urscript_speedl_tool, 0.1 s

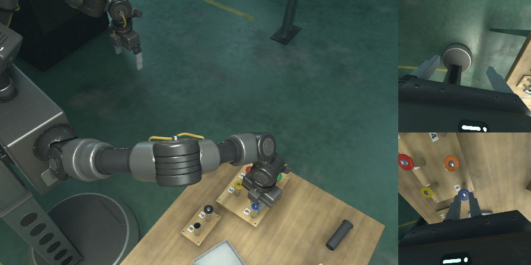R 180 1016 507, 0 100 1, 72 0 -70, 20. L -253 839 987, 0 100 0, 72 0 -70, 110. Camera 1127, 0 79 61, 100 0 0

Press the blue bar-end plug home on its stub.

speedl(in_tool([-0.004, 0.000, 0.054, 0.00, 0.00, 0.00]), a=5) # right
rq_move(209) # right
speedl(in_tool([0.000, 0.000, 0.000, 0.00, 0.00, 0.00]), a=5) # left
rq_move(0) # left
